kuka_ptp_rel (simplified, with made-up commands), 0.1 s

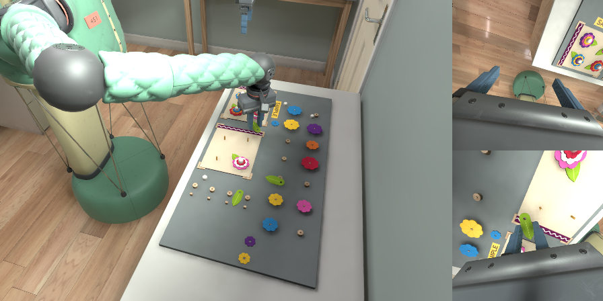R joints 108 45 -119 105 -83 70 112, 772 -231 60, 0 0 -100, -83 -56 -1, 23. L joints 94 49 -84 118 -84 96 -110, 668 177 208, 0 0 -100, 0 -100 0, 110. Torso joints 581. Camera 839 -1006 739, -14 68 -72, 98 21 0

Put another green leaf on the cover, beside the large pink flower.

R: PTP_REL {A1 1.27, A2 2.27, A3 -1.34, A4 2.15, A5 -0.56, A6 -0.30, A7 0.95}
R: GRIP(22.0)
